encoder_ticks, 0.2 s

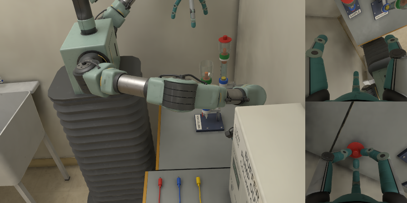R joints 99 39 -125 73 -95 77 98, 582 -331 42, 0 0 -100, 2 100 0, 26, tips 0 -21 146, 18 10 146, -18 10 146. L joints 130 23 -97 88 -97 125 -68, 447 96 409, 0 0 -100, 0 -100 0, 142, tips 0 82 147, 71 -41 147, -71 -41 147. Torso joints 434. Base. Camera 306 -1057 844, -5 80 -60, 99 -3 -12
3178,2491,631,2882,964,2920,3163,26,0,-21,146,18,10,146,-18,10,146,3529,2313,947,3050,939,3472,1275,142,0,82,147,71,-41,147,-71,-41,147,434,0,0,2048

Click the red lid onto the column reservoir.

3155,2487,634,2872,962,2902,3169,20,0,-17,147,15,8,147,-15,8,147,3529,2313,947,3050,939,3472,1275,142,0,82,147,71,-41,147,-71,-41,147,434,0,0,2048
